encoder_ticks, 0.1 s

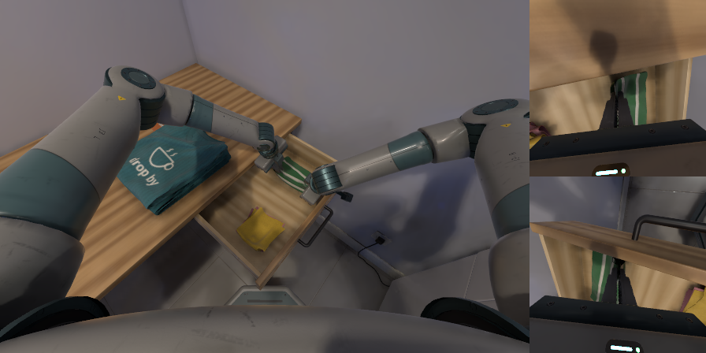R joints 80 34 -124 118 -147 68 -124, 550 -176 725, 43 -3 -90, -70 62 -35, 5. L joints 85 7 -124 83 73 -38 137, 650 -58 725, 23 -25 -94, 71 -62 34, 3. Torso joints 707. Base. Head 0 55. Camera 129 -1 1421, 57 0 -82, 0 -100 0
2957,2431,635,3394,378,2818,636,5,3012,2132,635,2990,2874,1611,3608,3,707,0,0,2048,2049,2673

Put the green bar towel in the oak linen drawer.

2929,2404,630,3396,342,2859,669,0,2981,2167,658,3027,2788,1599,3651,0,708,0,0,2048,2050,2673
